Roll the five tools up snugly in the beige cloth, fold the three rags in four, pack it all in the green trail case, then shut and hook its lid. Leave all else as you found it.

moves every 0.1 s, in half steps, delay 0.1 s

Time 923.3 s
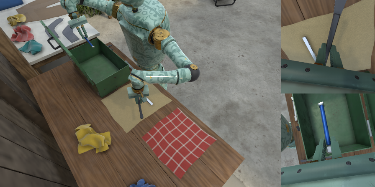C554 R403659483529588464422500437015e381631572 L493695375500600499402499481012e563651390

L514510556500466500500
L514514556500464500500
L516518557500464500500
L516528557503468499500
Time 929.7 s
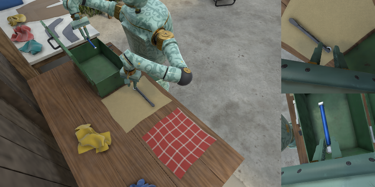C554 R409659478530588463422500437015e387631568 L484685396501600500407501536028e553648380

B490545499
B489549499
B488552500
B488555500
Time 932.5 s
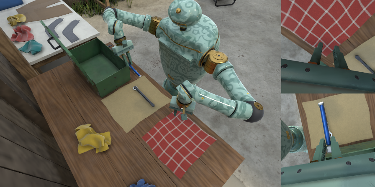C554 R483665417529589464422500438015e448631506 L546685346501600500407501537028e615648330

R557566459
R552578468496500498500
R546590476e498542461
R538600483496502498500e498546468
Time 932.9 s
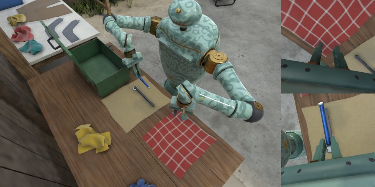C554 R495679408529588463422500438015e447636493 L546685346501600500407501537028e615648330

R522604491
R510598498
R504580502
R501556503
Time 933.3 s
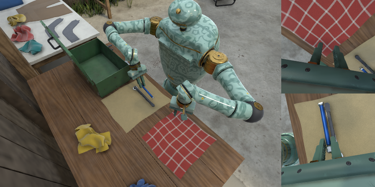C554 R501700405530587462421500438015e447647488 L546685346501600500407501537028e615649330

R501530503
hold
hold
hold
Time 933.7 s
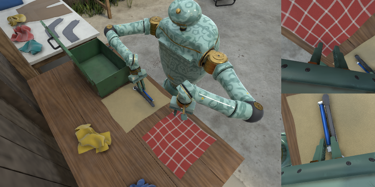C554 R501708405530587461421500439015e446652489 L546685346501600500407501537028e615648330

hold
R500500500
hold
R500502500
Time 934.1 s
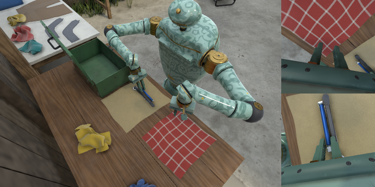C554 R501708405530587461421500439015e447651489 L546685346501600500407501537028e615649330

hold
hold
hold
R502498501502500501510
R502498501502500501509
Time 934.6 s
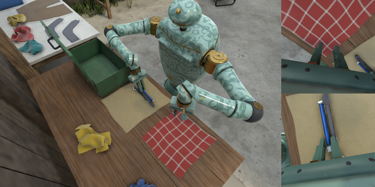C554 R501708405530587461421500439015e447652489 L546685346501600500407501537028e615649330

R502498501
hold
hold
hold
hold
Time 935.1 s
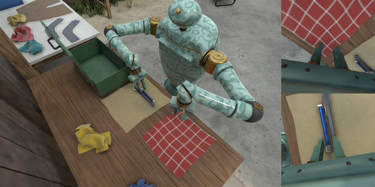C554 R501708405530588462421500439024e447651488 L546685346501600500407501537028e615649330

R502494501e503498504 L502494501e504488502
R502478501e507496508 L502478501e506466505
R501460503499500502500e512486511 L503460504499500502500e509446509
R501450503e514476512 L503450504e508436511
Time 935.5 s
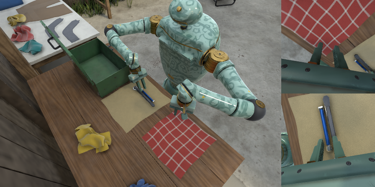C554 R501705405530588462421500438024e447651489 L546682346500600500407500537028e615645330

R502446501e514470512 L502444501e506434510
R502448501e515470510 L500448500e504438511
R500454500e515470510 L500454500e504442511
R500466500e516472508 L500466500e504448509
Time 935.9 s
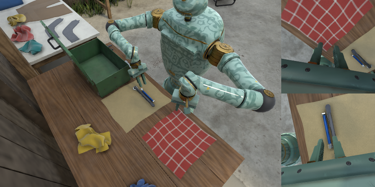C554 R501693406529588462421499439024e450645491 L546671346500600500407500537028e617632333

R500484500e512486506 L500482500e501464507
Re505500503 L500498500501500498500e501484503
R498502499501500498500
hold
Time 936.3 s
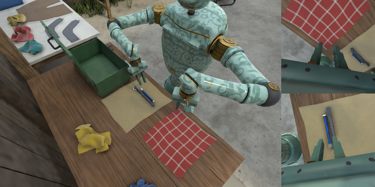C554 R501691406529588462421500438024e453641492 L546668346501600500407501537028e617624334

hold
R504494506499500502526 L502496501
R508488529506500505500
R512480556512500511500
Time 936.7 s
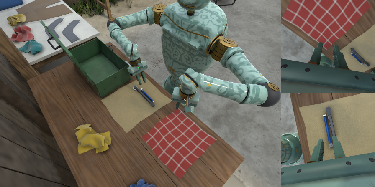C554 R501690406529588462421500438038e453642492 L546668346501600500407501537028e617624334

R514472583519500516500
R510470599524500519500
R496476601527502518500
R480488597527502518500
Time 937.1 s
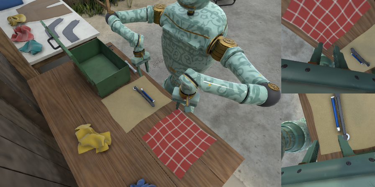C554 R503685424518595475421499439050e452633497 L546668346501600500407501537028e617624334

R460496596521502515500
R446502598518502514500
R439504599517502511500
R438508596517502511500
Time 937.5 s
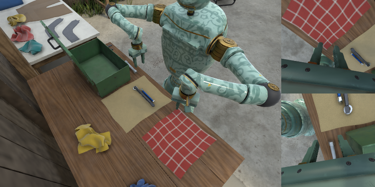C554 R494684445507599489420499440050e451626510 L546668346501600500407501537028e617624334

R443512586517502511500
R450518571515502510500
R459540553
R470560537504500504500
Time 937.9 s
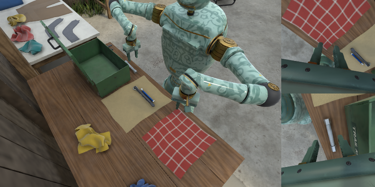C554 R482688461501600498419499441050e454625528 L546668346501600500407501537028e617624334

R481562524
R488552514
R494530508
R498510504
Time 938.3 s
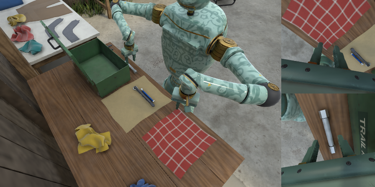C554 R478700466500600500419500441050e456631533 L546668346501600500407501537028e617624334

hold
hold
R500508500
R500518500
R500528500
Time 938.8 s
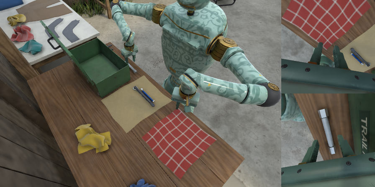C554 R478701466499600500419499441050e456631534 L546668346501600500407501537028e617624334

R498534499e497508492
R498536499501500498500
R498534499
R500528500
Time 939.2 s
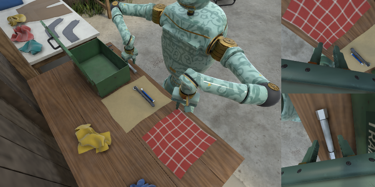C554 R477708465500600500419500441050e456634532 L546668346501600500407501537028e617624334

R500518500
R500508500
hold
hold
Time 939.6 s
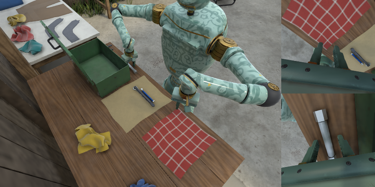C554 R477713465500600500419500441050e455636531 L546668346501600500407501537028e617624334

R502498501500500500460
R502498501500500500460
R500498500500500500471
R500500500
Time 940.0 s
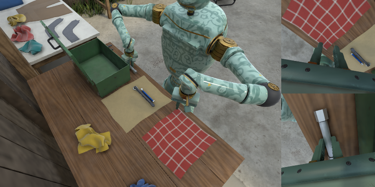C554 R477713465500600500419500441018e455636531 L546668346501600500407501537028e617624334

hold
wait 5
R506474496
R513446491
R523436480
